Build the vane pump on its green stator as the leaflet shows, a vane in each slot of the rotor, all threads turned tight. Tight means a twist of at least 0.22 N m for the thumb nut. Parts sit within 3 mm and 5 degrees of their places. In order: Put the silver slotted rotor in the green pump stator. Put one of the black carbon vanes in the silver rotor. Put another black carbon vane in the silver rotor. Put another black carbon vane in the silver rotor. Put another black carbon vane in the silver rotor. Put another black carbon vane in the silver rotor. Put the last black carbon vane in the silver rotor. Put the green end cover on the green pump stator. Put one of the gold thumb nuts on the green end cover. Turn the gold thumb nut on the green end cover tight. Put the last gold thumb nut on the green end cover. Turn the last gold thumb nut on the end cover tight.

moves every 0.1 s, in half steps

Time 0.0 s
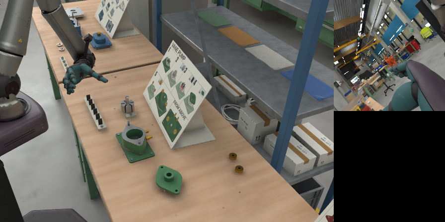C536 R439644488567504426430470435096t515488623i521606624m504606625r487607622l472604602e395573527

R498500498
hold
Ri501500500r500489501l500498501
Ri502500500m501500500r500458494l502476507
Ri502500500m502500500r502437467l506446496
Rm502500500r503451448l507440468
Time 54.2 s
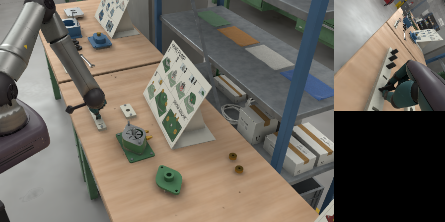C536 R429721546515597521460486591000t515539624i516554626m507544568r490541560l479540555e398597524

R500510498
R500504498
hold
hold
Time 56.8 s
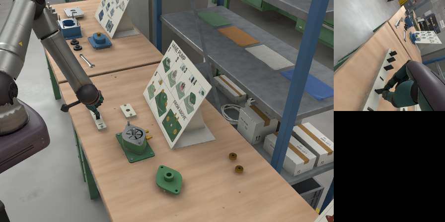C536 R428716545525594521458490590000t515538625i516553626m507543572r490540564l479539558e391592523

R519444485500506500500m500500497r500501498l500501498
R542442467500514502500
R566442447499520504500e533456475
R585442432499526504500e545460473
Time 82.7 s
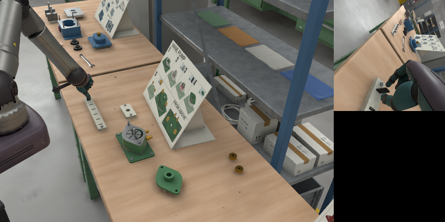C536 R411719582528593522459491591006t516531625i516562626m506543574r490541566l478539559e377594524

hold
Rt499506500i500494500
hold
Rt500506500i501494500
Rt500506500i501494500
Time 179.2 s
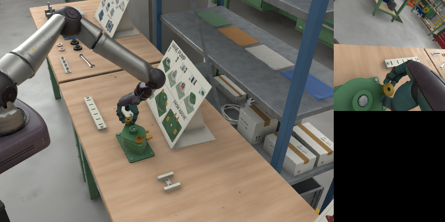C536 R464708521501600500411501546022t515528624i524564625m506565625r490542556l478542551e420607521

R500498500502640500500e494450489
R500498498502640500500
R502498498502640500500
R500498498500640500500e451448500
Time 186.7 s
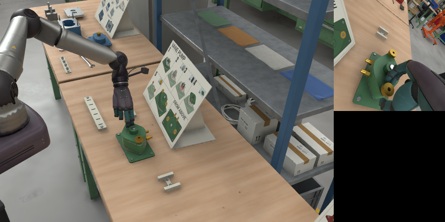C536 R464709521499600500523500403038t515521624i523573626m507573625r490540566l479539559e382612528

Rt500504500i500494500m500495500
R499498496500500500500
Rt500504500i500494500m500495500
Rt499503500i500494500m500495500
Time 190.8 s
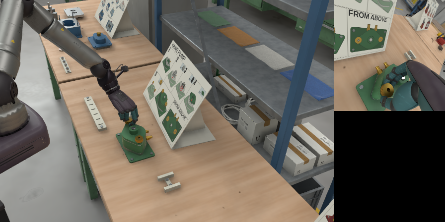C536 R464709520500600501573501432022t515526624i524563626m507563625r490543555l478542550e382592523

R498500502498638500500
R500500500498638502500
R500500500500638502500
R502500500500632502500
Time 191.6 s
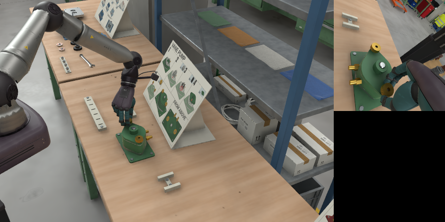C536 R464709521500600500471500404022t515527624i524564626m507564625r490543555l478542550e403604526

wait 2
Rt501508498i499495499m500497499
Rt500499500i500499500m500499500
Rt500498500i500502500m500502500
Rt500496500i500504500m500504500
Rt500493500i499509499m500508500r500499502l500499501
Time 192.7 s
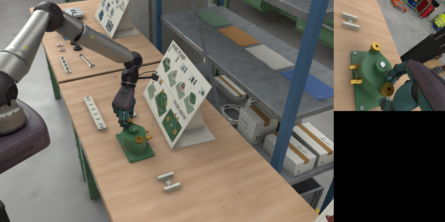C536 R464709521500600500471500404039t515520624i523576625m507573625r490540561l478539556e403605526

R501498496500434500500l501499504
R500498498500394500500i500498500r500501503
R498498498500372500500r500500502
R500498498500362500500l500500501
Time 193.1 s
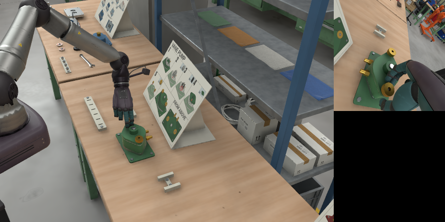C536 R464709521499600500527500404037t515520624i523572625m506572625r490540566l479539559e392601526

R501498496500360498500
R503498496500358498500
R503500494500358498500m501507501
R503500494500358500500m501508501
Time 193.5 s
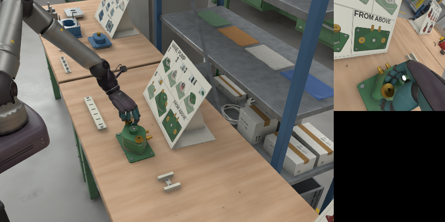C536 R465709521499600499588500453037t515520624i523573625m507573625r490540566l479539560e381593523

R498498498500358498500
R496498499500360498500m499500500e549466486
R496498499502360498500m500499500e573480490
R496500499502360500500e592494494
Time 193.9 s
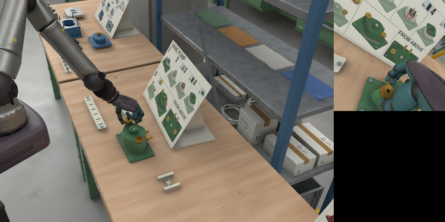C536 R465709521501600499595499530038t515520624i523573625m506574625r490540566l479539560e388586521

R496500497502360502500m500499500e605508494
R495500495502360502500
R495500495502360502500e609528491
R497500495502360502500
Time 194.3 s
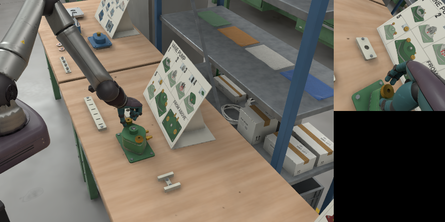C536 R465709522502600499544500590037t515520624i523573625m506573625r490540566l479539560e404588520

R499498494501360504500e590546494
R501498492501360504500
R501500492499360504500
R501500492500360502500e551560501
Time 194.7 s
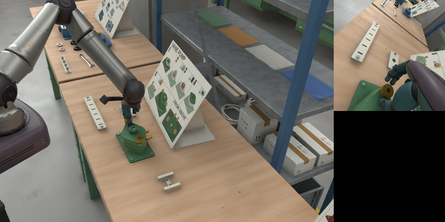C536 R464709522501600500467500594037t515520624i523573625m506573625r490540566l479539560e417595519

R501500494500360502500e533562506
R501500494500360502500
R503500494500360502500
R503500494498360502500
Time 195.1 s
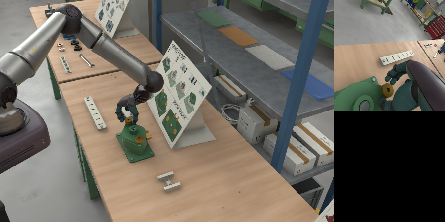C536 R464709521500600501409500541037t515521624i523573625m506573625r490540566l479539560e421605520

R503498496498360500500
R500498498500360500500
R500498500500360500500
R500500498498360500500
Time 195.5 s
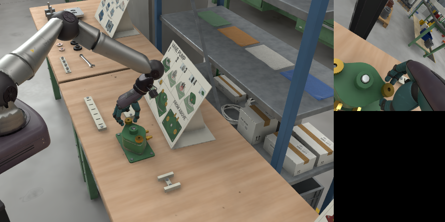C536 R464709521500600501407500463037t515521624i523573625m506573625r490540566l479539560e416611523

R500500500498360500500
R500500498498360500500
R500498498500360500500
R500498498500360500500e375502517
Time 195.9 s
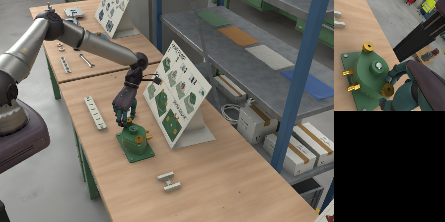C536 R464709521499600501461500408037t515521624i523573625m506573625r490540566l479539560e401613527

R500498498500360500500
R500498498498384498500
R500498498498426498500
hold
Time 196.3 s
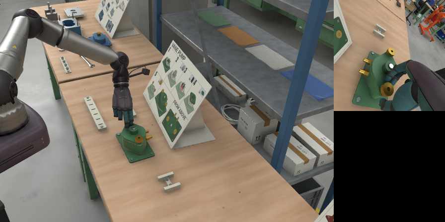C536 R464709521499600500520500402037t515521624i523572625m506573625r490540566l479539560e383612529

R502500498500488498500
hold
hold
Rt500505500i500496500m500495500
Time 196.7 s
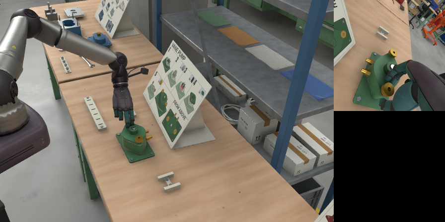C536 R464709521500600500523500403037t515521624i523573625m506573625r490540566l479539560e382612529

hold
Rt500505500i500496500m500495500
Rt500504500i500496500m500495500
Rt500504500i500496500m500495500
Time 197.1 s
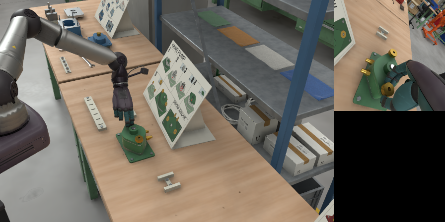C536 R464709521500600500523500403025t515526624i523567625m506566626r490540566l479539560e382612529

Rt500501500i500496500m500498500
Rt500502499i500499500
Rt501509498i500497499m500496498r500500498l500501499
Rt501516496i499494498m500493497r500500497l501500497
Rt501517496i499493498m500491497r500500497l501500497
R501498496500508500500t501517495i499492498r500500497l501500497
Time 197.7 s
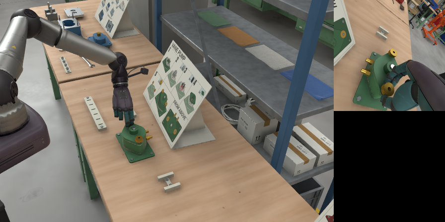C536 R464709521500600500523500403022t515528624i524566625m506565625r490540563l479539557e382612529

R501498496500544500500r500500497l501500497
R501500496500586500500r500500497
R500500498500620500500r500500497l500500498
R500500498500634500500
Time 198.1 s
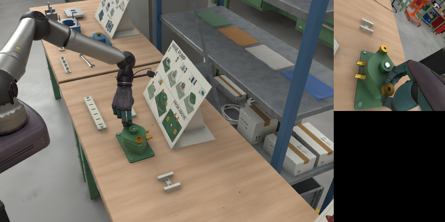C536 R464709521501600500485500401022t514528624i524565625m507565625r490540560l479539554e391614529

R500500498502638502500t503517495m499491497r500501497l500501498
R500500498502640502500
R498498498502640502500
R498498498502640500500r499501499l500501499
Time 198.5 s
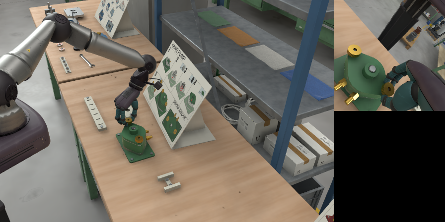C536 R464709521501600500426500433022t515528624i524565625m506565625r491541557l479540552e410614526

R500498498502642500500
R500500498502642500500
R500500498502642500500r500502499l500501499
R500500498502640500500
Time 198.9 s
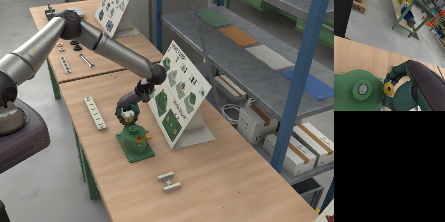C536 R464709521501600500401501517022t515528624i524565625m506565625r490542556l478541551e419609521

R500500498502640500500
R500500500502640500500
R500500498502640500500e483448491
R500500498502640500500
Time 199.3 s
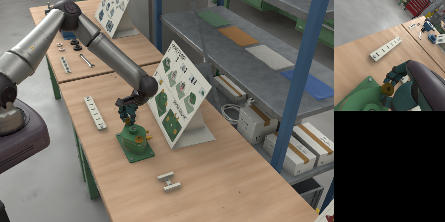C536 R465709521500600500444501583022t515528624i524565625m506564625r490543556l478542551e420600519

R500500498502640500500
R500500498502640500500e440450504
R500500498500640500500
R500500498500638498500
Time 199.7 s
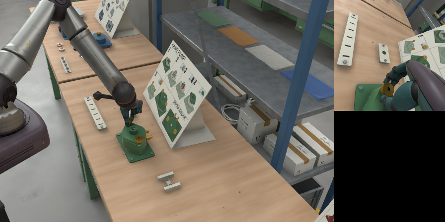C536 R465709521499600500520500598022t515527624i524565625m506563625r490543556l478542551e412592519

R500500498500638498500e401464509
R500500498500640498500
R500500498500640498500
R498500498500640498500m500494498
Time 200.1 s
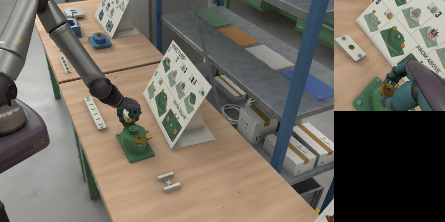C536 R465709521500600500584501555022t515527624i524564625m506563625r490543556l478542551e396586520

R498498498500640498500
R498498498500640500500
R498500500500640500500e436542517
R498500500498632500500
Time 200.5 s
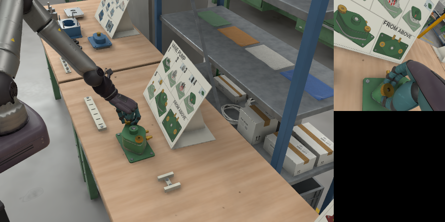C536 R465709521500600501598501478022t513527624i524564625m506563625r490543556l478542551e382589522

R496500499498596500500
hold
Rt507519495m500493497
hold
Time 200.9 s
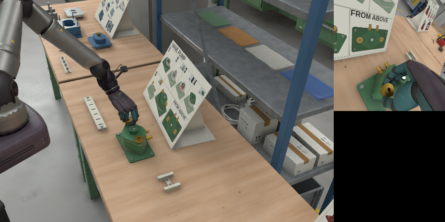C536 R464709521500600500580500440022t512527624i524564625m506565625r490543556l478542551e380593524

hold
hold
Rt509529489i497487495m499486494r500500501l500500501
Rt511542479i496479492m499479490
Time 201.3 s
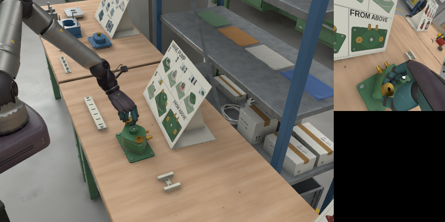C536 R464709521500600500580500440021t513528624i524565625m506565625r490543556l478542551e380594524

Rt511544477i496478491m499478489
R500498498500502500500t511544476i496477491m498477489r500500499
R502498498500508500500
R500500498500516500500l500500499
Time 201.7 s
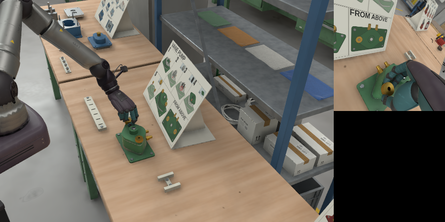C536 R464709521500600500579500439018t514530624i525565625m501561624r490543556l478542551e380594524

R502500498500522500500i495475490m504483492
R502500498500524502500
R502500498500526502500
R506500503502528500500
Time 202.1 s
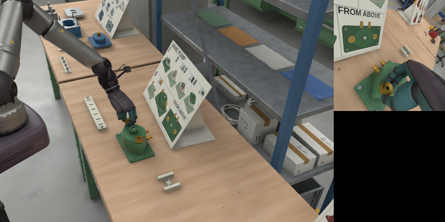C536 R464709520500600499571499430019t515529624i521566625m505560624r490543556l478542551e381595524

R506500503502536500500
R506500503502542500500
R504500503500548500500
R504500503500548500500
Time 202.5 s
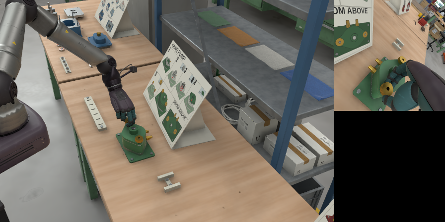C536 R464709520500600499554499416019t511530624i521566625m506561625r490543556l478542551e384598525

R504500503502550500500
R506500503502548500500
R506500503502548500500
R508500503502546500500t516543477
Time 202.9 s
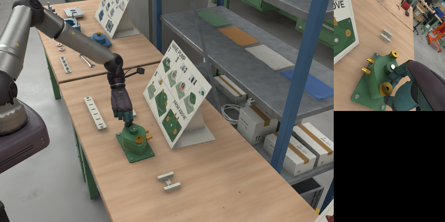C536 R463709520500600499529499404016t509531623i521565625m506560624r490543556l478542551e388601526

R508500501502542500500
R508500501502540500500
R508500501502538500500t520542477
R511498504504536501500t514539479i500478491m499484491
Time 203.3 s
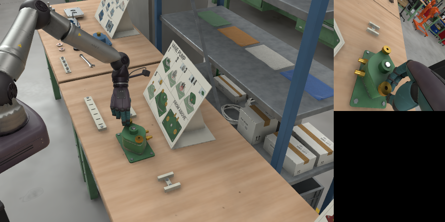C536 R462709520500600498506498400006t507537621i520564625m506553621r490543556l478542551e393603527

R516498503504526501500
Rt514535481i499476491m499489494
R518498503t515532482i497475491m498487494
Rt513522487m496484492
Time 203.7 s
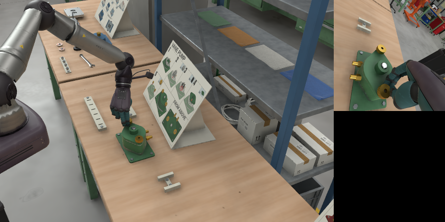C536 R463709519499600499494499400000t506553615i523558624m507556623r490543556l478542551e397604526

Rt513521488i496479491m497481491
Rt514521488m500478489
Rt513516491i494484493m497481490r500500501l501500501
Rt509497502i495497498m498492496r500500503l501499504
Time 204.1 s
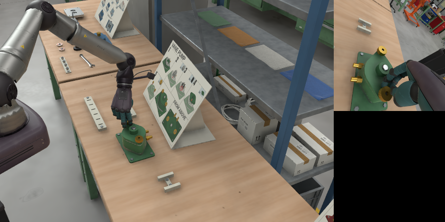C536 R464709518499600499493499400000t506556615i526553624m506559625r490543556l478542551e397604526

Rt507474508i498512501m500508499r500498508l501498506
Rt506465509i502517501m500513500r500499506l501498507
Rt507458510i501518501r500499503
R509500516t509453510i500510501r500500502l500499503
